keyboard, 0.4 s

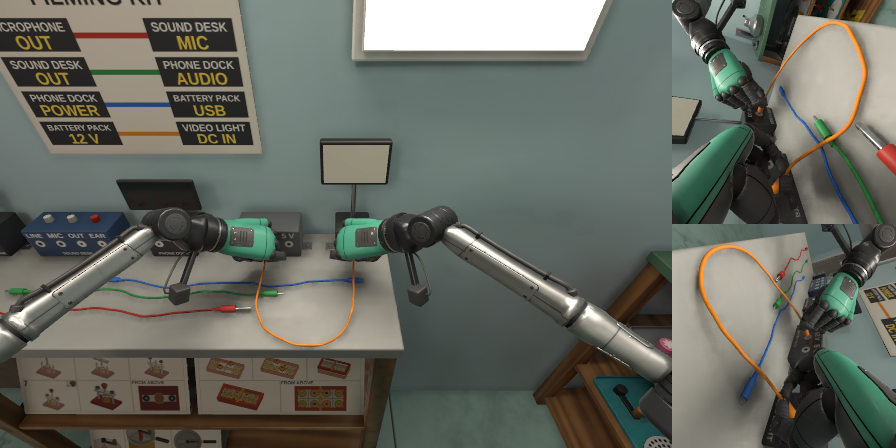R 33 465 467, -4 83 56, -100 -6 1, 0, tips 18 36 107, 19 53 109, 7 45 64, -10 43 57, -22 42 51. L -142 466 467, 5 83 55, -100 5 1, 0, tips 18 -36 107, 20 -53 109, 7 -45 63, -10 -43 57, -22 -42 51. Base. Head 0 34. Camera 498, 0 63 78, 100 0 0

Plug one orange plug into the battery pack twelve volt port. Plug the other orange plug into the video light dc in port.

R> d1 r1 w7 thumb 1 4 -3 index 1 -4 -3 middle 0 1 -1 ring 0 0 -1 L> r2 w7 thumb 1 -5 -3 index 1 4 -3
